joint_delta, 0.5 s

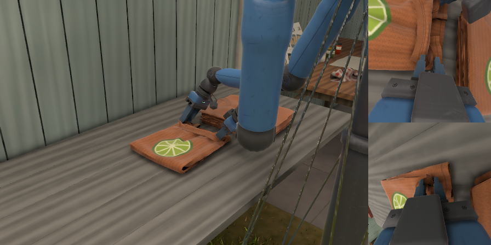R joints -3 16 70 25 -65 1, 608 -99 45, 35 41 -84, 0 -90 -43, 24. L joints -57 0 88 -33 -63 69, 413 -100 47, 64 -9 -76, 0 -99 13, 24. Torso joints 766. Base. Camera -303 861 652, 63 -65 -42, -72 -69 0

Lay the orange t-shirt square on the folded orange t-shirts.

R518494551445449504500 L501490528534561541500 B500500500
